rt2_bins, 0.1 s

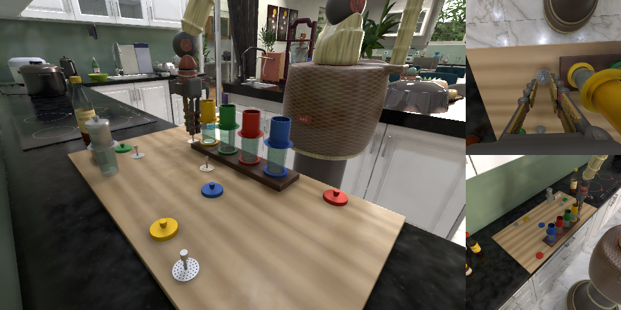R 523 -273 70, 0 0 -100, -3 100 0, 28. Camera 952 423 341, -61 -66 -43, -74 67 1

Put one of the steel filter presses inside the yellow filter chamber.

0 128 128 127 128 128 128 255
